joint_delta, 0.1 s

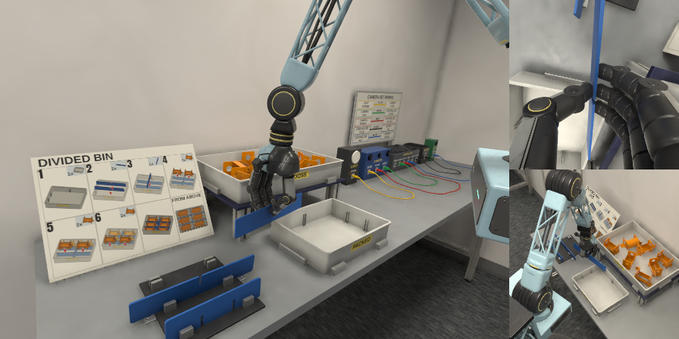R joints -8 34 4 125 -7 16 23, 591 113 143, 8 2 -100, 99 -9 8, 0, tips 0 -12 175, 30 9 178, 0 9 177, -30 8 177. Torso joints 603. Camera 232 717 454, 54 -79 -28, -82 -58 4

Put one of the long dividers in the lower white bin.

R566481498550503469472500t500523488i500487494m500488495r500487494
